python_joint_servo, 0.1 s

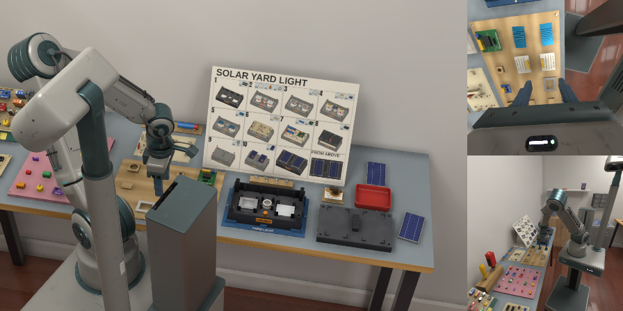R joints 19 39 -73 141 61 44 23, 108 -307 98, 0 0 -100, -29 96 0, 54. Torso joints 550. Base. Camera -643 791 1453, 32 -65 -69, -88 -47 3
arm.servo_j([0.340, 0.687, -1.273, 2.465, 1.061, 0.771, 0.399])
arm.gripper.move(0.054)
torso.move(0.550)
base.move(0.000, 0.000, 0.000)

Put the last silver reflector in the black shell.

arm.servo_j([0.257, 0.702, -1.197, 2.508, 1.160, 0.723, 0.442])
